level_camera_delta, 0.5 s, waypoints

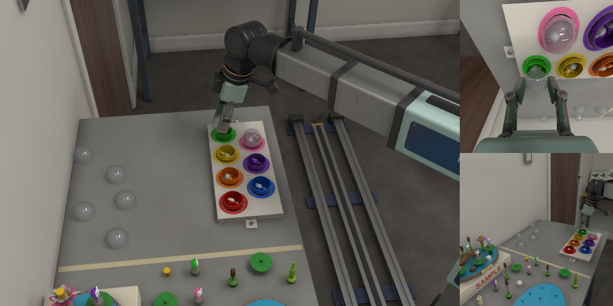R -22 798 888, -24 97 -2, 10 0 -99, 42. Base. Camera 861, 0 72 70, 100 0 0

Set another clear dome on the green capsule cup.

R502512500500500500494
